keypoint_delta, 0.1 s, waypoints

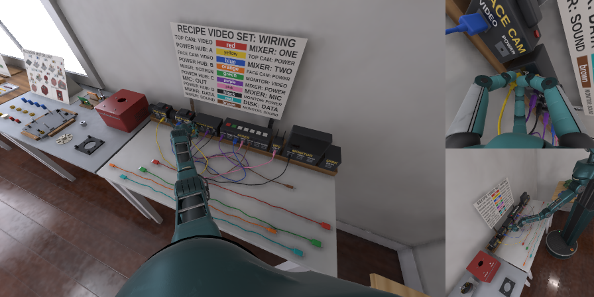R -158 627 674, 35 45 82, 89 -44 -14, 6, tips 0 -16 152, 2 1 146, -14 8 153. Base. Head -18 50. Camera 704, 0 76 65, 100 0 0

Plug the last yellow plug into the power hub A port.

R501501499492501501500498501t500500499i502500500m499501499 B500500500 E501500
